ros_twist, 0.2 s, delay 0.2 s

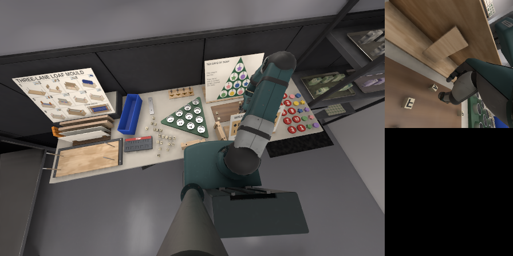R 441 -197 72, 4 23 -97, -98 17 0, 20, tips 15 23 124, 15 71 125, 7 44 74. Base. Head -3 68. Camera -3 170 893, 37 -2 -93, -5 -100 0

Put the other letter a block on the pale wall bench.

twist: {linear: {x: -0.001, y: -0.003, z: -0.008}, angular: {x: 0.00, y: 0.00, z: 0.00}}
gripper: {position: 0.020}
thumb: {thumb_x: 0.000, thumb_y: 0.000, thumb_z: 0.000}
index: {index_x: 0.000, index_y: 0.000, index_z: 0.000}
middle: {middle_x: 0.000, middle_y: 0.000, middle_z: 0.000}
cmd_vel: {linear: {x: 0.000, y: 0.000}, angular: {z: 0.00}}
head: {pan: 0.00, tilt: 0.00}
